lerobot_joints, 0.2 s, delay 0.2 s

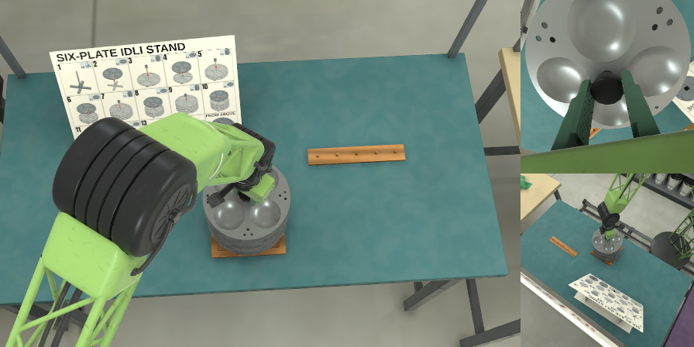R joints -7 48 106 0 26 3, 841 97 192, 0 0 -100, -8 100 0, 33. Torso joints 873. Base. Camera 505 -193 1497, 28 21 -93, 62 -78 1
{"j1.pos": -7.1, "j2.pos": 48.2, "j3.pos": 106.1, "j4.pos": -0.3, "j5.pos": 25.7, "j6.pos": 2.8, "grip.pos": 32, "t1.pos": 873.3, "forward.pos": 0.0, "left.pos": 0.0, "turn_left.pos": 0.0}

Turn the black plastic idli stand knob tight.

{"j1.pos": -7.1, "j2.pos": 48.2, "j3.pos": 106.0, "j4.pos": -0.2, "j5.pos": 25.9, "j6.pos": 40.4, "grip.pos": 23, "t1.pos": 873.4, "forward.pos": 0.0, "left.pos": 0.0, "turn_left.pos": 0.0}
